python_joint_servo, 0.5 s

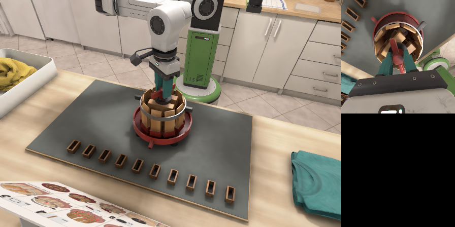R joints 62 94 -80 130 99 -95 -72, 750 -44 184, 0 0 -100, -64 -77 0, 32. Torso joints 383. Base. Camera 1292 97 614, -71 -15 -69, -24 97 5
arm.servo_j([1.084, 1.634, -1.402, 2.265, 1.729, -1.664, -1.254])
arm.gripper.move(0.032)
torso.move(0.383)
base.move(0.000, 0.000, 0.000)

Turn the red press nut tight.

arm.servo_j([1.089, 1.685, -1.434, 2.262, 1.750, -1.605, -0.318])
arm.gripper.move(0.000)
